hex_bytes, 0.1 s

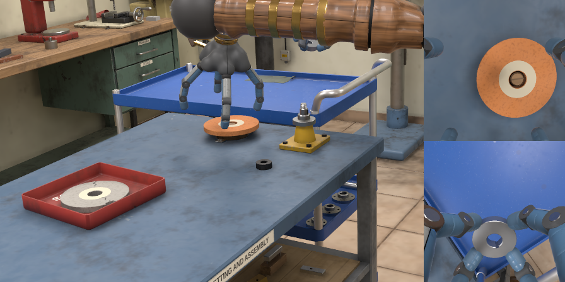R 252 381 2027, -25 92 29, 85 36 -39, 52, tips 0 -36 178, 36 0 178, 0 36 178, -36 0 178. L -13 483 1779, -13 96 23, -7 -24 97, 170, tips 0 95 179, 95 0 179, 0 -94 179, -94 0 179. Camera 585, -2 31 95, 100 8 0

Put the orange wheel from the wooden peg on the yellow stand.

800800800800800800CF480080080080080080080080080080080080076189481B8217E97EF20F800800800800800800800800800800800800
